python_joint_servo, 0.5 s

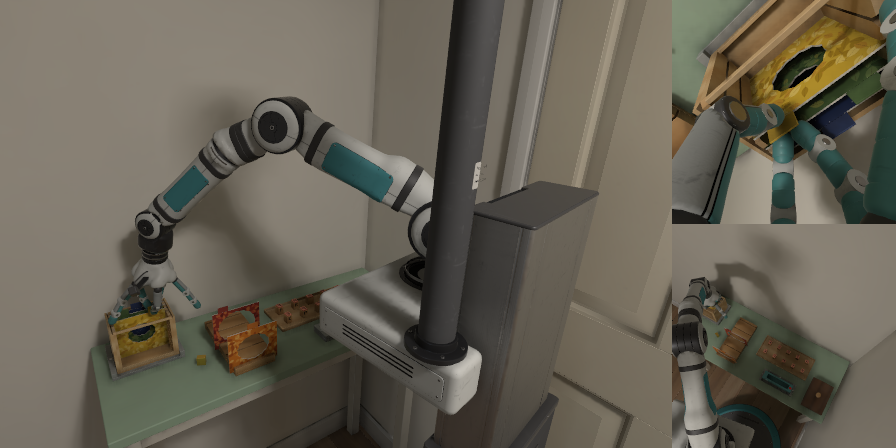R joints -30 56 75 -4 36 44, 674 343 139, 22 7 -97, 96 -19 20, 12, tips 0 -14 146, 96 -31 141, 9 11 147, -9 11 147, -103 -34 137. Torso joints 793. Camera -306 628 711, 68 -65 -34, -68 -73 2
arm.servo_j([-0.523, 0.980, 1.313, -0.075, 0.621, 0.761])
arm.gripper.move(0.012)
arm.move_thumb(0.000, -0.014, 0.146)
arm.move_index(0.096, -0.031, 0.141)
arm.move_middle(0.009, 0.011, 0.147)
arm.move_ring(-0.009, 0.011, 0.147)
arm.move_little(-0.103, -0.034, 0.137)
torso.move(0.793)

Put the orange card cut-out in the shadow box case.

arm.servo_j([-0.521, 0.898, 1.387, -0.073, 0.629, 0.758])
arm.gripper.move(0.014)
arm.move_index(0.112, -0.036, 0.129)
arm.move_middle(0.009, 0.012, 0.147)
arm.move_ring(-0.009, 0.012, 0.147)
arm.move_little(-0.114, -0.037, 0.128)
